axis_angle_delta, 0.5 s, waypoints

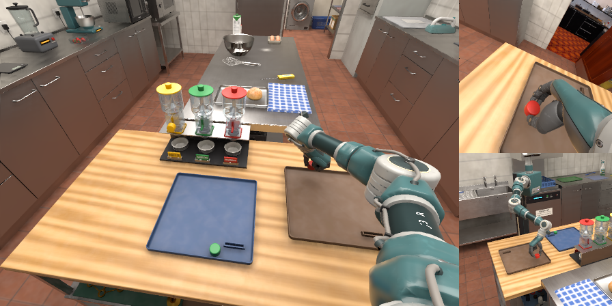R 548 -570 76, 22 -8 -97, -59 -80 -7, 25, tips 15 27 124, 24 68 125, 7 67 125, -9 40 58, -21 39 53. Base. Head -23 42. Camera 131 -39 677, 68 -29 -67, -39 -92 0

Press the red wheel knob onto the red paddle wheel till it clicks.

position: 0.0 9.4 7.4; rotation: 0.28 -0.63 -0.72 25.2; gripper: 1.0; thumb: 0.6 4.2 -2.1; index: -0.4 -2.3 -0.9; middle: -0.1 -2.0 -0.9; ring: -0.1 0.2 -0.2; little: 0.0 0.2 -0.2
base: 0.0 0.0 0.0
head: -0.1 0.0
